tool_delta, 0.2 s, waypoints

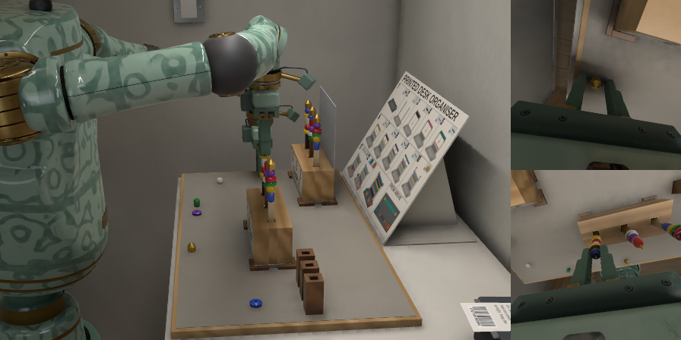R 14 415 1287, 1 100 0, 8 0 -100, 15. L 9 581 1615, 1 100 0, 8 0 -100, 31. Camera 1412, 0 34 94, 100 1 0

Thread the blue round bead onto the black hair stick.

R499500500500500500485 L500500500500500501500
